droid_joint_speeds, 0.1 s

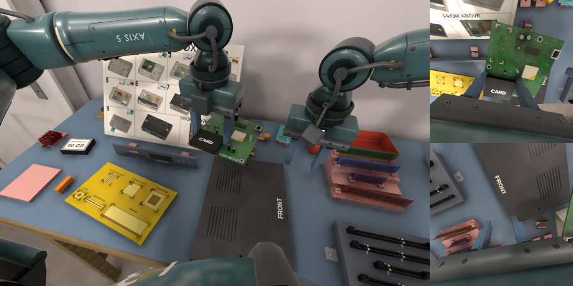R joints 124 26 -123 106 -63 67 75, 424 -99 115, 0 1 -100, 15 99 1, 42. L joints 102 33 -90 104 -78 94 58, 426 100 154, 0 0 -100, -23 -97 1, 61. Torso joints 404. Base. Camera 109 18 436, 70 17 -69, 23 -97 0

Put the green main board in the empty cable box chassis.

[0.00, 0.00, 0.00, 0.00, 0.00, 0.00, 0.00, 0.62, 0.00, 0.00, 0.00, 0.00, 0.00, 0.00, 0.00, 0.54, 0.000, -0.005, -0.013, -0.04]
